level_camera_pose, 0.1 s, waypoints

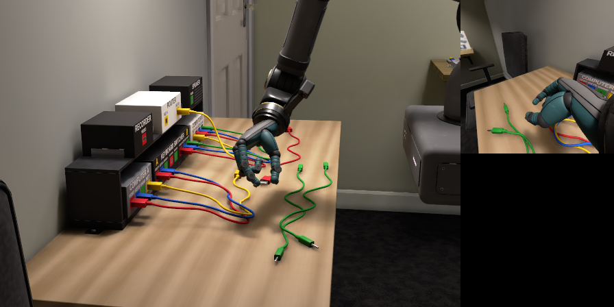R 52 320 966, 26 69 -67, -93 0 -36, 9, tips 13 24 104, 13 56 105, 6 37 63. Base. Camera 1165, 0 28 96, 100 1 0
R513580492526569433407500464009t500500500i500500500m500500500 B500500500

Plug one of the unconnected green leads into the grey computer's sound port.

R517582489543569442420499440010i500501500m500500499 B500501500
